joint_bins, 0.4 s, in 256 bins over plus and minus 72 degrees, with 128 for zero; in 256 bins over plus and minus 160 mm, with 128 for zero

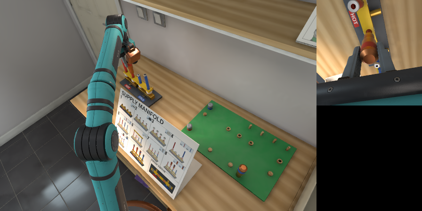R joints -48 23 60 0 96 140, 611 610 195, 1 0 -100, 100 -4 1, 29. Base. Camera 269 -177 833, 32 54 -78, 76 -64 -13

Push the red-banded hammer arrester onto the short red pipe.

128 128 127 128 129 128 48 128 128 128
